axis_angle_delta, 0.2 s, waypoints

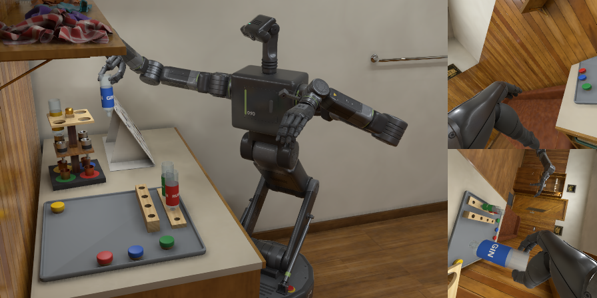R 489 -445 1234, 84 5 -55, -6 100 1, 39, tips 15 19 124, 24 73 125, 6 73 125, -10 42 56, -22 42 51. L 497 288 1136, 50 0 -87, -87 0 -50, 96, tips 15 12 123, 21 -106 124, 4 -106 125, -13 -107 122, -28 -104 102. Base. Camera 1766 796 1665, -80 -46 -38, -50 86 1

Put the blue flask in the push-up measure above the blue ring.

right position: -0.3 -5.9 0.7; rotation: -0.55 0.40 -0.73 0.4; gripper: 2.4; thumb: 0.2 2.3 -0.6; index: -0.1 -1.2 -0.3; middle: 0.0 -1.1 -0.4; ring: 0.0 0.0 0.0; little: 0.0 0.0 0.0
left position: 0.0 0.0 0.0; rotation: -0.79 0.60 0.15 0.1
base: 0.0 0.0 0.0
